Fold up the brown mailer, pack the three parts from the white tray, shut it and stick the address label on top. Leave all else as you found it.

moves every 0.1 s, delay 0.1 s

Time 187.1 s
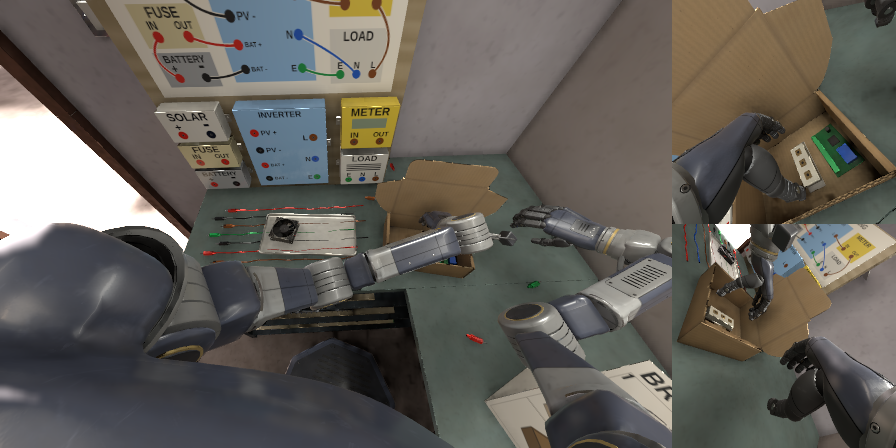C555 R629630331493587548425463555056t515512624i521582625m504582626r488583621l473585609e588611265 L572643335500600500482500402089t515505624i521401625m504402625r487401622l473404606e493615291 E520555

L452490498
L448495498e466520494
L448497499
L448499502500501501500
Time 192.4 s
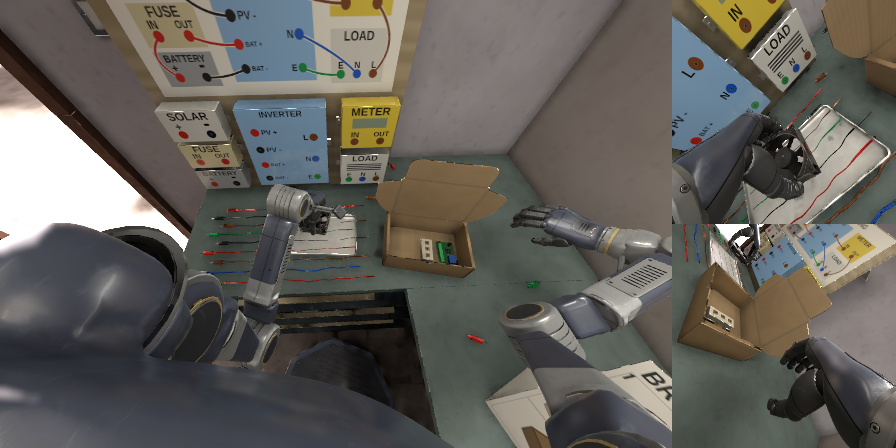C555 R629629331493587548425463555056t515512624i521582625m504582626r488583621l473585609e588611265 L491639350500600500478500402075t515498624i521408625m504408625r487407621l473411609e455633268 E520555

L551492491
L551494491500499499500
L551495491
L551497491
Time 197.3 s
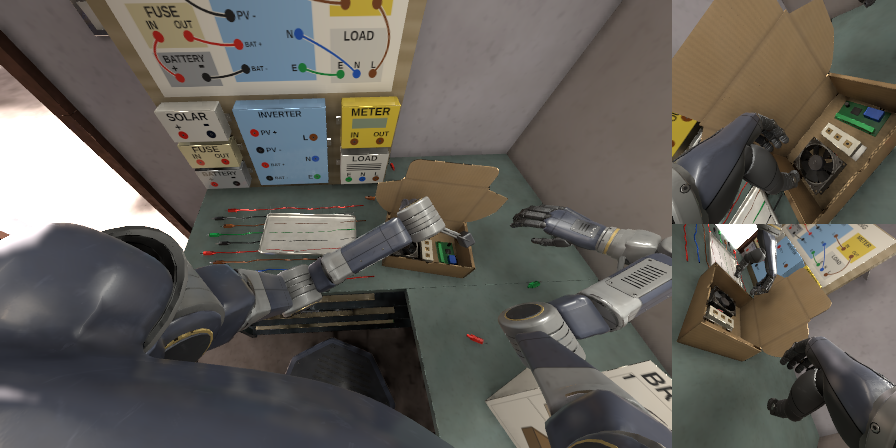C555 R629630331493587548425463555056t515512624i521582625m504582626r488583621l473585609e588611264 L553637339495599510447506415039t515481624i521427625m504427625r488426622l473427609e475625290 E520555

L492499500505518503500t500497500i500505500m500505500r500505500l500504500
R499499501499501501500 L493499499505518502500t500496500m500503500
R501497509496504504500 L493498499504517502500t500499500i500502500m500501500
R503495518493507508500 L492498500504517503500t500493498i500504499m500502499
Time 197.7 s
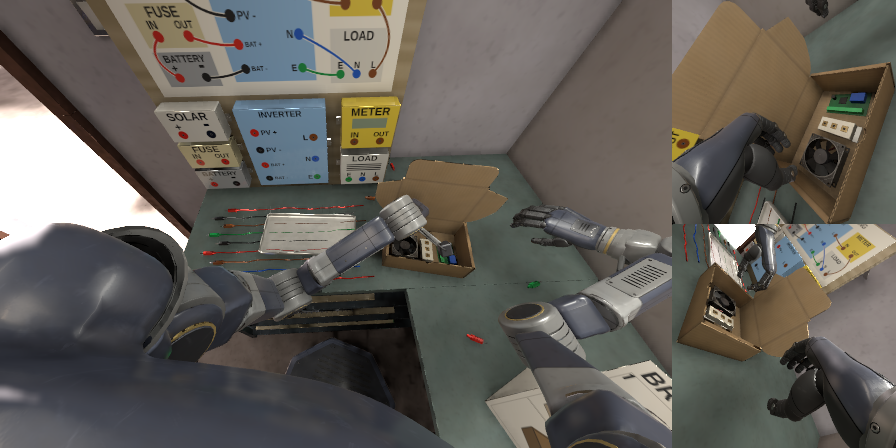C555 R629630331492588548426463556056t515512624i521582625m504582626r488583621l473585609e588610265 L550637339495598518429509431027t515475625i521433625m504433626r488432622l473431609e470627288 E520555

R503494522491508510500 L492499500504517503500t500498500i500502500m500501500
R502494523491509510500 L492499500504517503500t500494498i500504499m500503499
R499494523491510510500 L492498500504518503500t500501500i500499500m500500501
R497494522491509510500 L492499499504518503500t500501500i500498500
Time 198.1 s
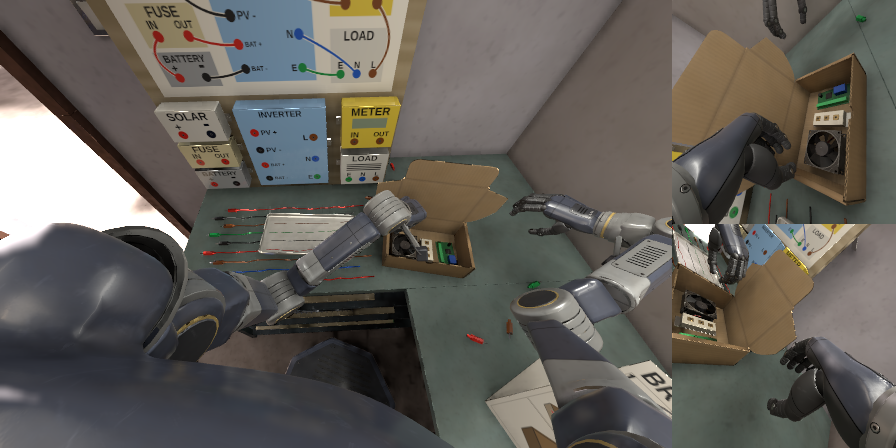C555 R631628340484591538439461569056t515512624i521582625m504582626r488583621l473585609e592603269 L548636340496597525413509452021t515471624i521436625m504435625r488433622l473431609e466628287 E520555

R495494523491509510500 L492499500505517503500t500503501m500499500
R493495523491509510500 L492499500505517503500
R491495524492509510500 L492499500504517503500
R489494524492509510500 L492499500504518503500
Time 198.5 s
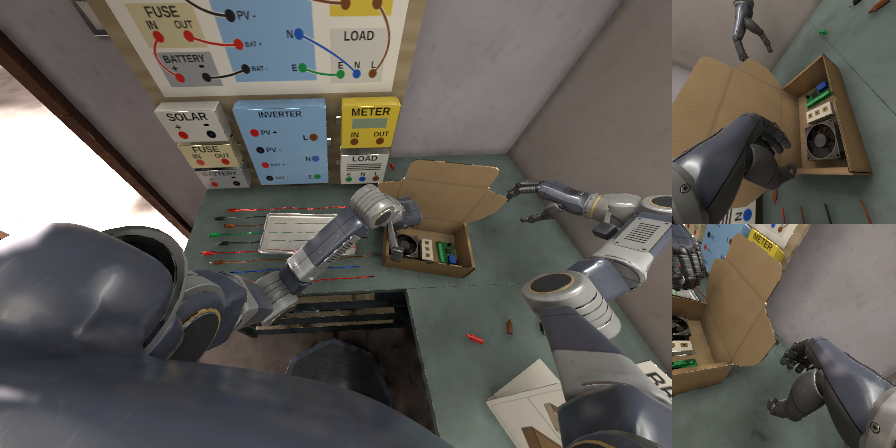C555 R628626351472592526458464583056t515512624i521582625m504582626r488583621l473585609e595594275 L544636340500594533402506482023t515472624i521434625m504434625r488433622l473431609e462629287 E520555

R488494524491509510500 L492498500504518503500
R486496523492509509500 L492500500504517503500
R476501516494507507500 L492509500504515503500
R467505508496505505500 L493516500503513502500
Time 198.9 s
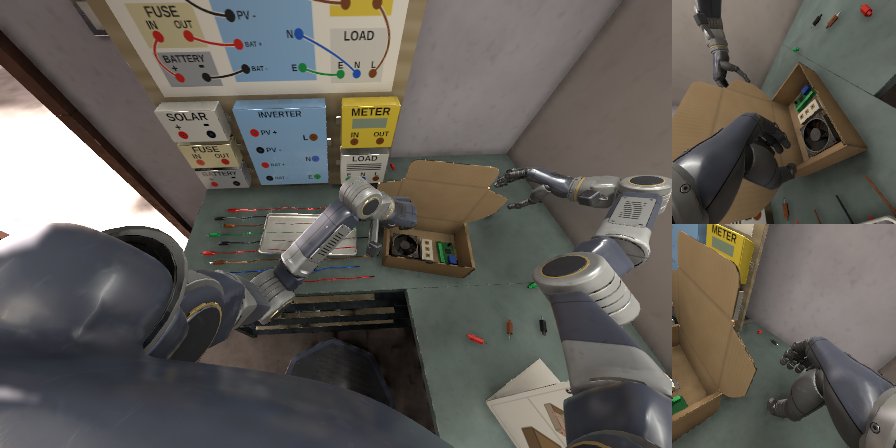C555 R622624362461590519475470592056t515512624i521582625m504582626r488583621l473585609e593589279 L542636341505592539400502508023t515472624i521434625m504434625r488433622l473431609e460629288 E520555

R476504503498503502500 L496511499502508501500
L498503499
R499499498
hold
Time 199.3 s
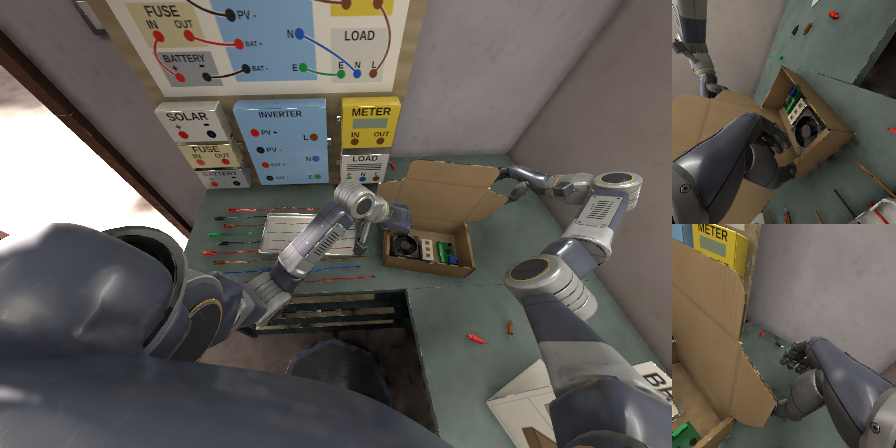C555 R615626363459590518479472594056t515512624i521582625m504582626r488583621l473585609e588595279 L541640341508591540402500518023t515472624i521434625m504434625r488433622l473431609e459629287 E520555

hold
hold
hold
hold
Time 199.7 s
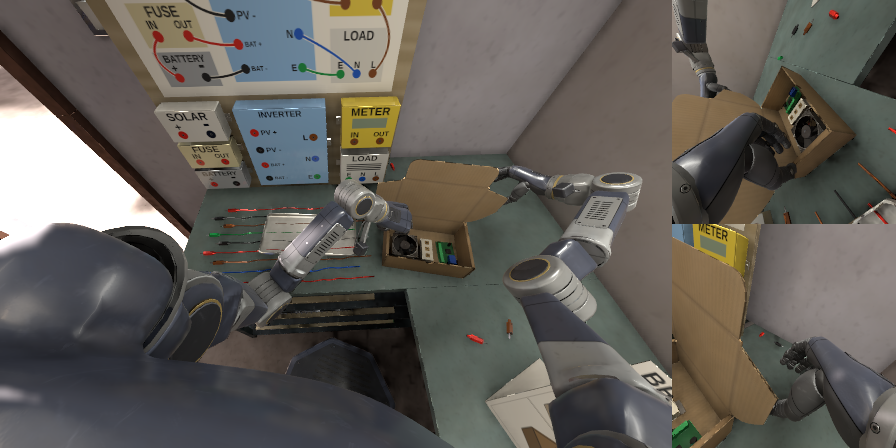C555 R615626363459590518479472594056t515512624i521582625m504582626r488583621l473585609e588595279 L541640341507591540402500518023t515472624i521434625m504434625r488433622l473431609e459629287 E520555

R499498499
hold
hold
hold
L499511499
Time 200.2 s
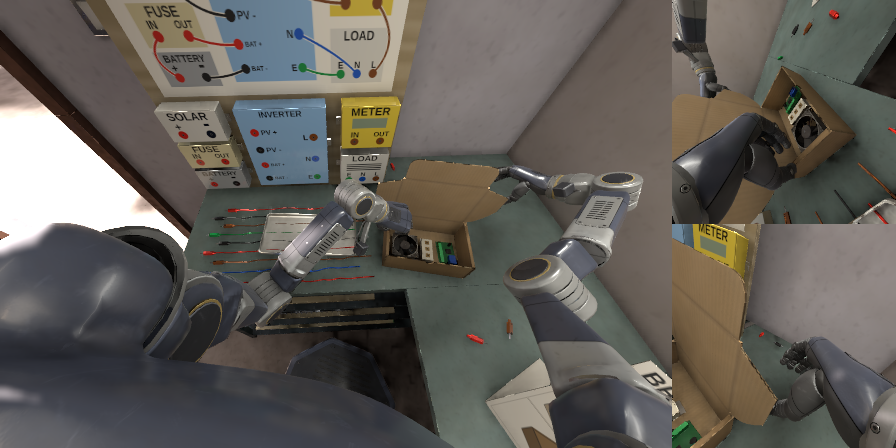C555 R615626363459590518479472594056t515512624i521582625m504582626r488583621l473585609e588595280 L541640341507591540402500518023t515472624i521434625m504434625r488433622l473431609e459629287 E520555

L499523499
L499525499
L499521500
L498512499
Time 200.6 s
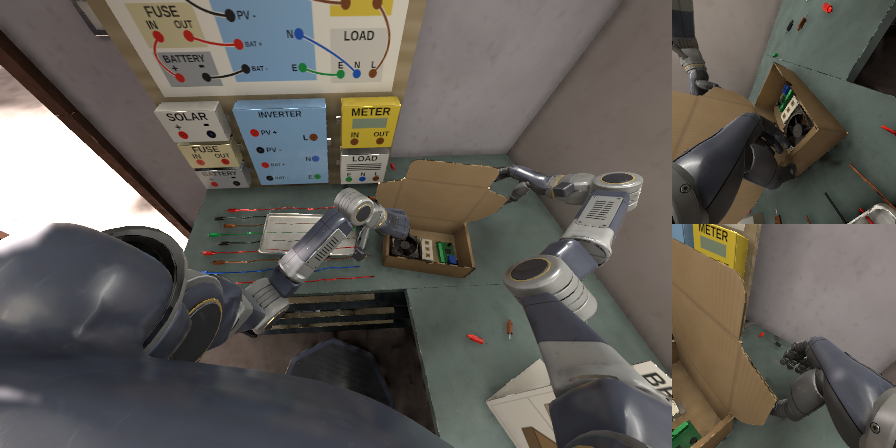C555 R615626363459590518479472594056t515512624i521582625m504582625r488583621l473585609e588595280 L541648341507591540402500518023t515472624i521434625m504434625r488433622l473431609e457630283 E520555

L498504499
hold
Lt500496500i500503500m500503500r500504500l500504500
Li500504500m500504500r500505500l500505500
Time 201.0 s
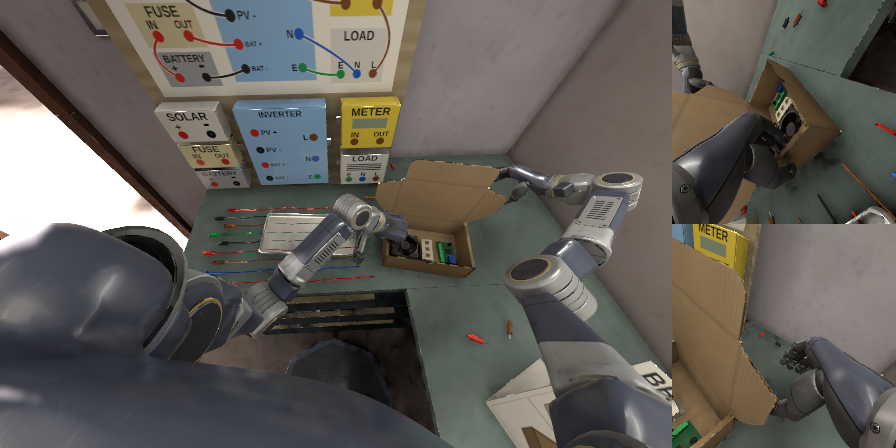C555 R615626363459590518479472594056t515512624i521582625m504582626r488583621l473585609e588595280 L540651341507591540402500518023t515472624i521434625m504434625r488433622l473431609e457631282 E520555

Lt500496500m500504500r500505500l500505500
Lt500496500i500504500m500504500r500505500l500505500
Li500504500m500504500r500505500l500505500
Lt500497500i500504500m500504500r500505500l500505500
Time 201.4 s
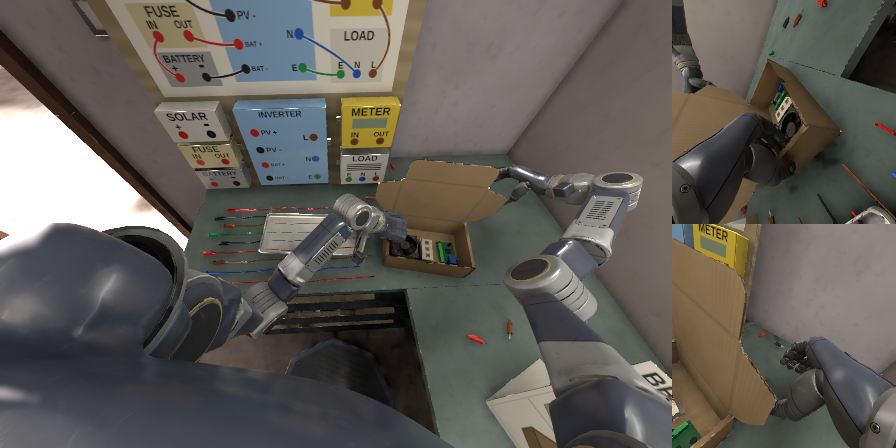C555 R615626363459590518479472594056t515512624i521582625m504582625r488583621l473585609e588595280 L540651341507591540402500518015t515468624i521438625m504439625r488439622l473437609e457631282 E520555

Lt500497500i500504500m500504500r500505500l500505500
Lt500496500i500504500m500504500r500505500l500505500
Lt500501500i500504500m500505500r500501500l500505500
Lt500499500i500502500m500501500r500501499
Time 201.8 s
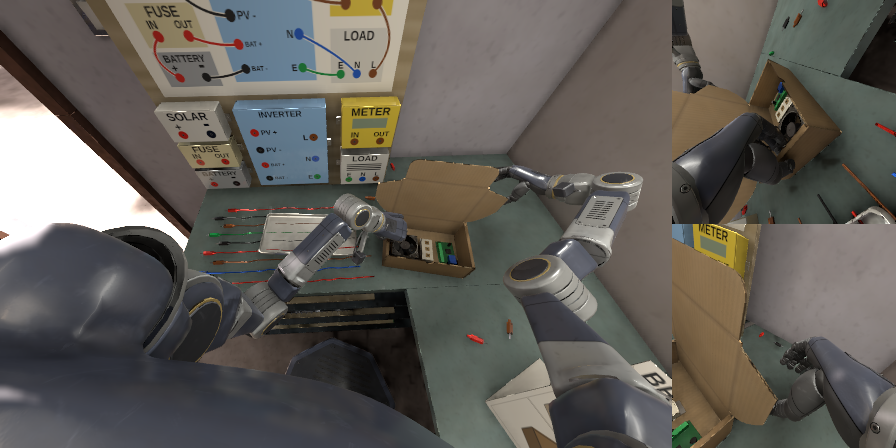C555 R615626363459590518479472594056t515512624i521582625m504582625r488583621l473585609e588595280 L540651341508591540402500518008t515466625i521443625m504443625r487444622l473443609e457631282 E520555

Lt501485495i499506497m500503498r500503499
Lt503471488i499512494m500506496r500504498
R498499498 Lt505462481i499518492m501509495r501505498
R498499495 L500501499t505465481i499517492r501506497
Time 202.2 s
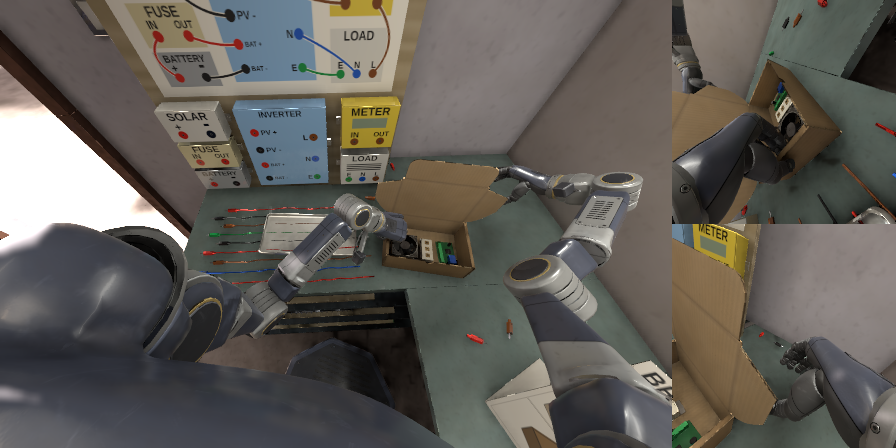C555 R615626363459590518479472594056t515512624i521582625m504582625r488583621l473585609e588595280 L540651341507591540402500518005t515464624i521445625m504444625r487444622l473446609e457631282 E520555

R498499492 L500504499t504465482i498518492m501510495
R497499490 L500506499
R497500489 L499508499
R496499483503500500500 Lr501505498
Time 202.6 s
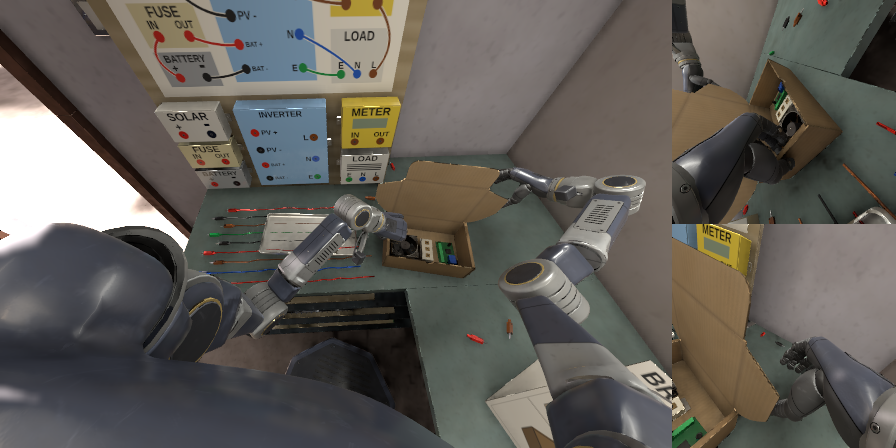C555 R614626361459590518479472594055t514512624i521582625m504582625r488583621l473585609e586598279 L541651342508591541402501518003t516464624i528446625m505445624r487445621l473447609e457631282 E520555

R494499476505500500500t501499500
R491501474504500499500
R488502477502500500500 Lt504464481i491518491
R484503481t503499500
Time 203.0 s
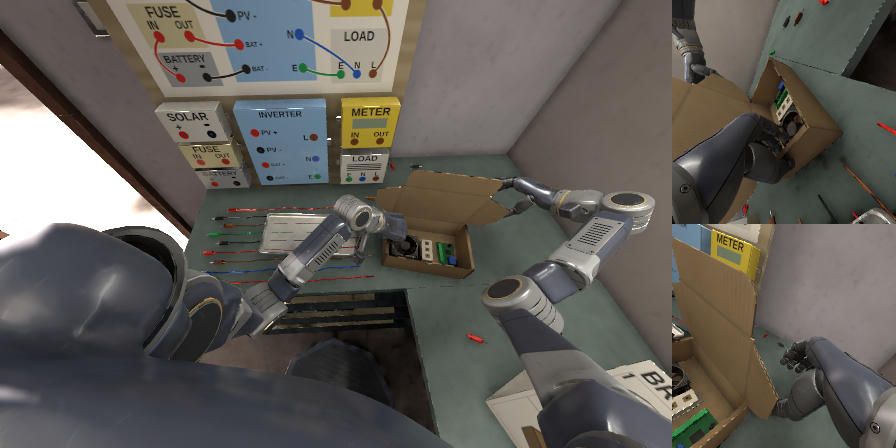C555 R612626352461589523479467592055t513512624i521582625m504582626r488583621l473585609e580607274 L541651342508591541402501518003t516464624i528447624m505445624r488444621l473447609e457631282 E520555

R482502486
R480500492498500500500
R478499497497500501500t504499501
R478498501497500501500t505499501 Lt507465482i496518491m500509496
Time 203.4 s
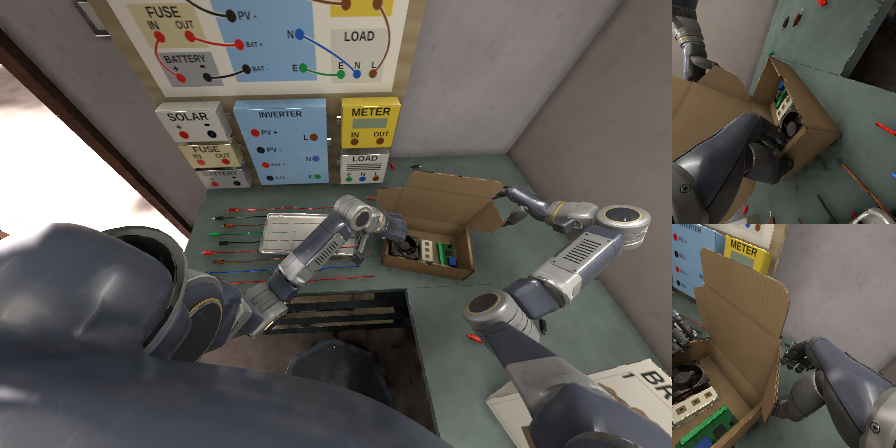C555 R605626346460589523479467592056t513511624i521582625m504582626r488583621l473585609e574614271 L541652342508591541402501518003t515464624i524446625m505445625r488444622l473447609e457631282 E520555

R479497505497500501500e488501503
R480497508497500501500t506501500
R484498508497500500500
R500499502499500500500t506502500 L500507500i499517492
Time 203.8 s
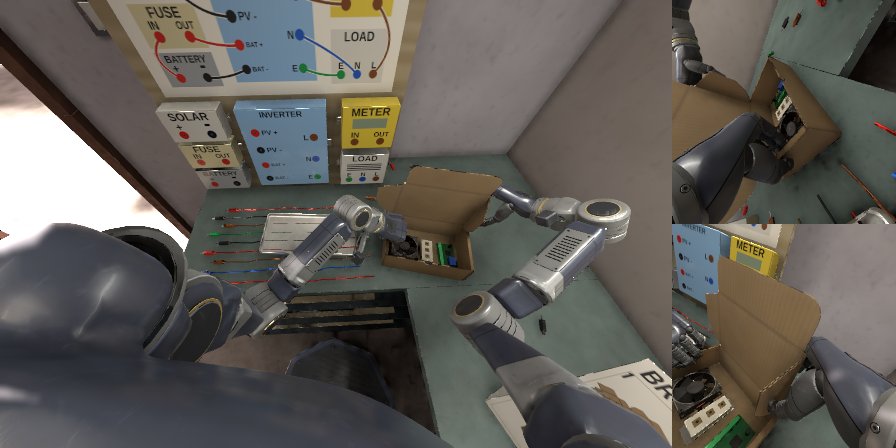C555 R596626347459589519479471593058t514509625i521582625m504582625r488583621l473585609e569615271 L541652342508591541402500518004t514464624i521446624m504445625r488444622l473447609e457631282 E520555

R517500495501500500500
R525499497
R525497502t502502500 Lt506464481i492519490
R522493506t500502500
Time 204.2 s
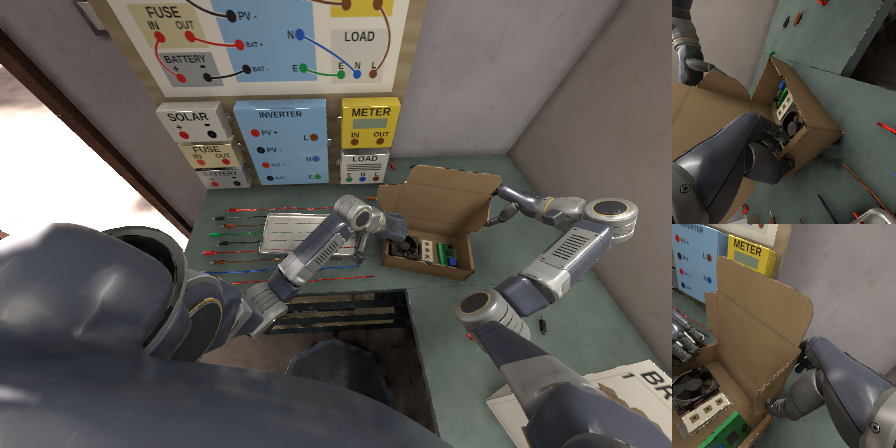C555 R601626346459589518479471593057t518510625i521582625m504582626r488583621l473585609e573613272 L541652342508591541402501518003t516464624i528447624m505445624r488444621l473447609e457631282 E520555

R519488510501501499500t498502500
R515474513502504497500t497500500 Lt508464481i496518491
R512460515503508495500t497499500
R505454517504511493500t498499500
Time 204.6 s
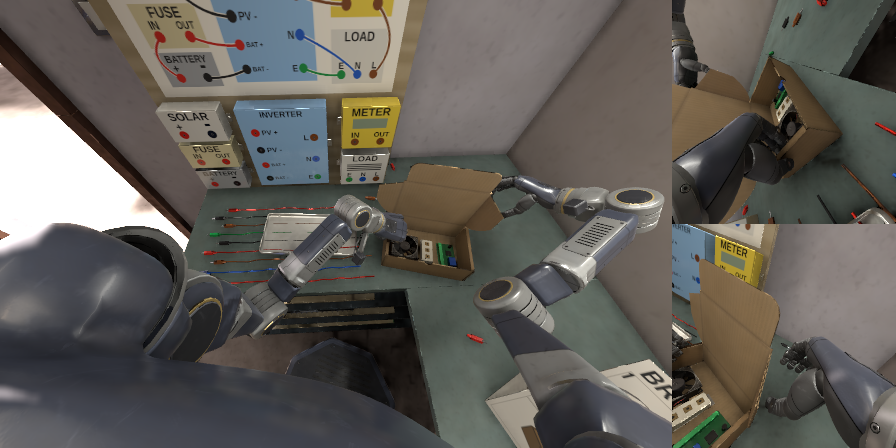C555 R610619351461590521481470593055t517512625i521582625m504582625r488583621l473585609e579607276 L541652342508591541402500518003t515464624i523446624m504445625r488444622l473447609e457631282 E520555

R497454518504512492500 Li495519490
R490455518505513492500
R484457518505513492500
R478460518505513491500e478498510 Li497518491
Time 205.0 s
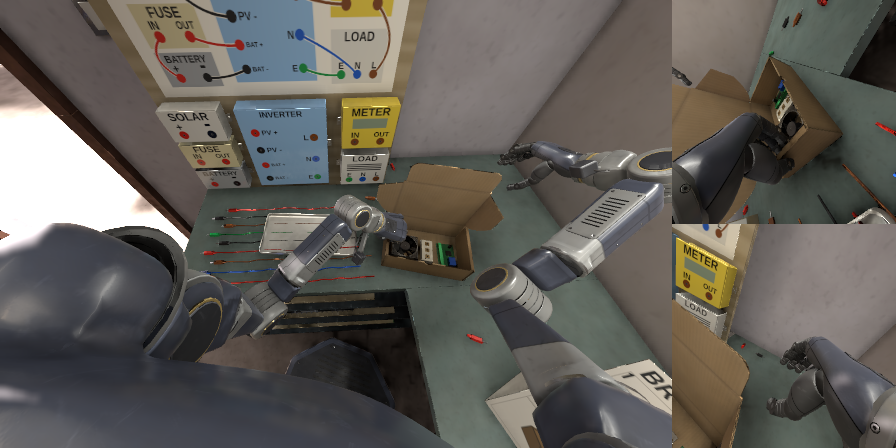C555 R611599359476592532494466594056t516511625i521582625m504582625r488583621l473585609e576603280 L541652342508591541402500518003t515464624i523446624m504445625r488444622l473447609e457631282 E520555

R473464517506514491500t499496500i500505500m500504500r500504500l500504500
R463474514505513492500t500495500m500505500r500505500l500503501
R455485510504512493500i500505500 Lt509464481i500517492
R451494506504510493500l500501500
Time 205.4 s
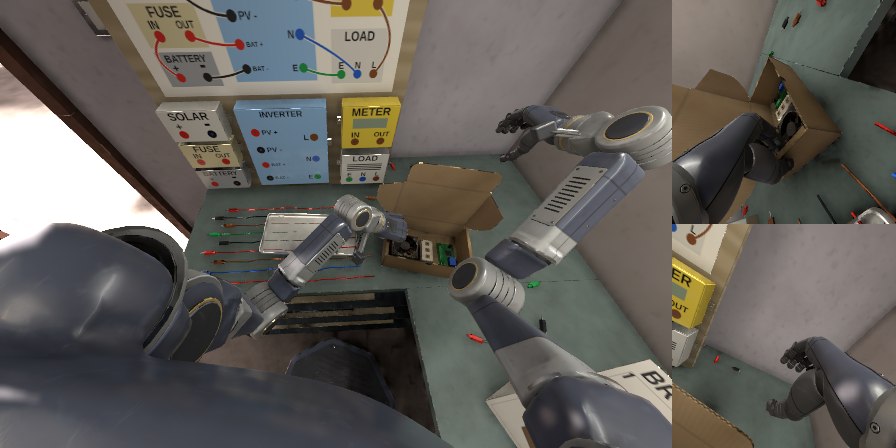C555 R599583367496591542508458591062t515509625i521585625m504585626r488586621l473588609e566604283 L541652342508591541402500518003t515464624i519446624m504445625r488444622l473447609e457631282 E520555

R453501503503508494500t500499500l500501500
R471502501502505497500 Li497519491
Rl500501500
hold
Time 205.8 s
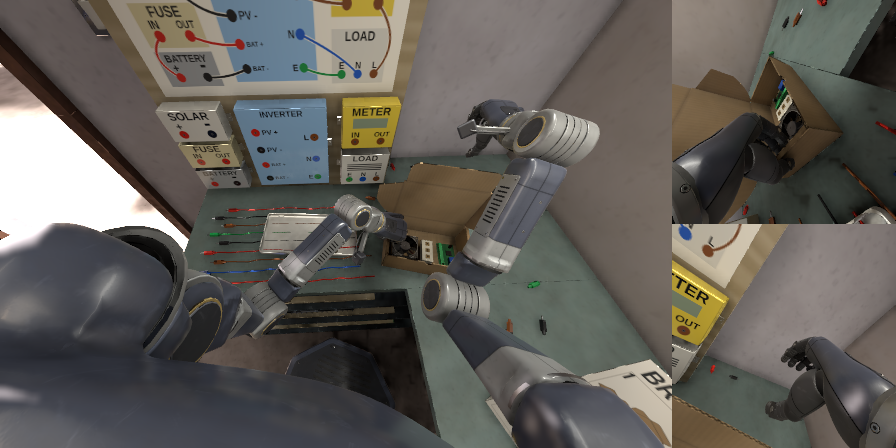C555 R582582369509588546516453587066t515506625i521587625m504587625r488588621l473589609e555610280 L541652342508591541402501518003t516464624i523446625m504444625r488444622l473447609e458631282 E520555

Li500517492
hold
hold
R500501500 Li495520490
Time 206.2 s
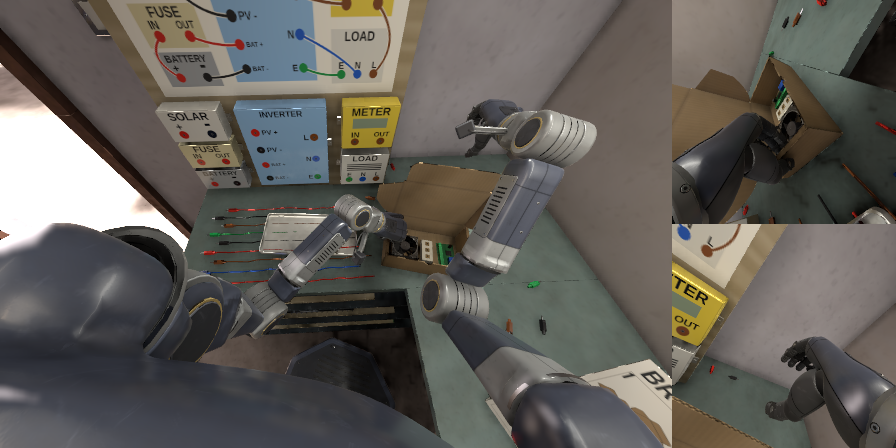C555 R581582369509588546516453587066t515506625i521587625m504587625r488588621l473590609e555610280 L541652342508591541402501518003t516464624i525446625m504445625r488444622l473447609e457631282 E520555

R501502500 L499508498
hold
Li498518491
Lt509464481i499517492
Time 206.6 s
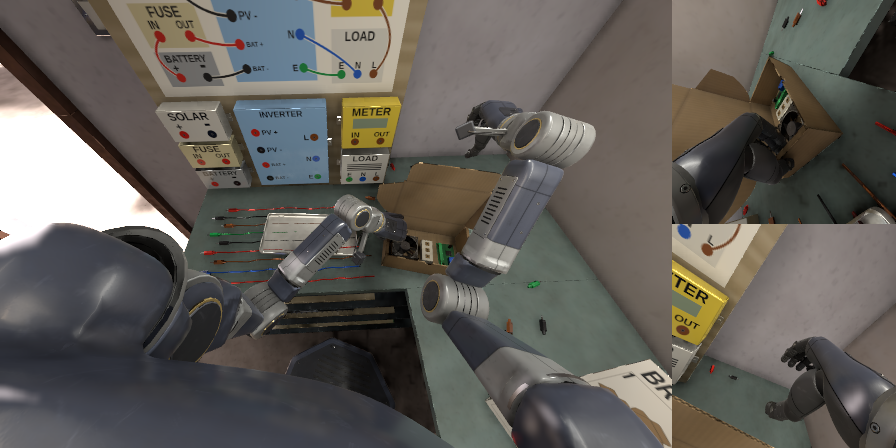C555 R582583369509588546516453587066t515506625i521587625m504587625r488588621l473590609e555610280 L541652342508591541402501518003t515464624i521446625m504444625r488444622l473447609e457631282 E520555

hold
R501502497
R502509491500502500500 Li501516493
R502513485500504500500
R498509480
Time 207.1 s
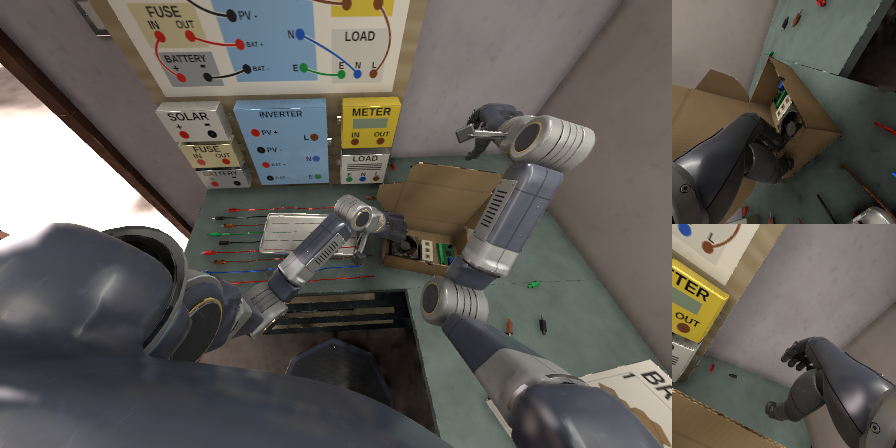C555 R582585367509588546517453587066t515506625i521587625m504587625r488588621l473590609e555612278 L541652342508591541402501518004t515463624i519445624m504444625r488444622l473447609e457631282 E520555

R495505473 Li499517492
R492506460
R490509453
R492510459
